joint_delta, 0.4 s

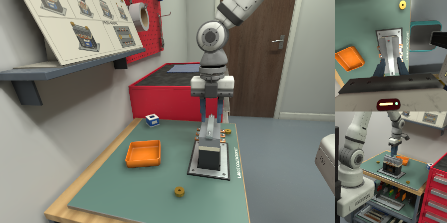R joints 4 15 123 0 43 -97, 472 -31 960, -1 1 -100, -100 -4 1, 33. Torso joints 483. Base. Camera 429 458 1199, 31 -86 -40, -95 -31 -7

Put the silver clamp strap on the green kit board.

R500504501500495499500
